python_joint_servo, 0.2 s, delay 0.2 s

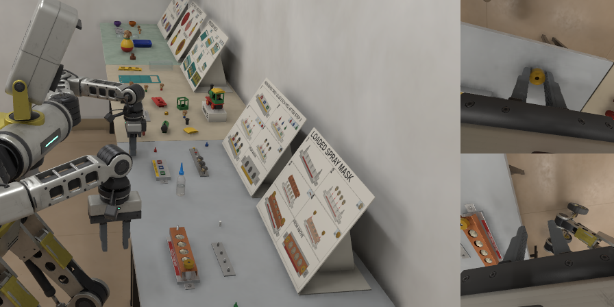R joints 114 63 -98 112 -75 99 111, 389 -276 122, 0 0 -100, -88 -48 0, 36. L joints 95 121 -92 135 -90 93 37, 197 439 18, 0 0 -100, -39 92 0, 24. Torso joints 270. Base. Camera 771 -1322 864, -12 90 -41, 98 16 7
right.servo_j([1.986, 1.105, -1.706, 1.959, -1.308, 1.720, 1.932])
right.gripper.move(0.036)
left.servo_j([1.659, 2.116, -1.613, 2.351, -1.577, 1.630, 0.642])
left.gripper.move(0.024)
torso.move(0.270)
base.move(0.000, 0.000, 0.000)

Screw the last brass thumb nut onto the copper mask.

left.servo_j([1.679, 2.070, -1.432, 2.345, -1.442, 1.775, 0.708])
left.gripper.move(0.000)
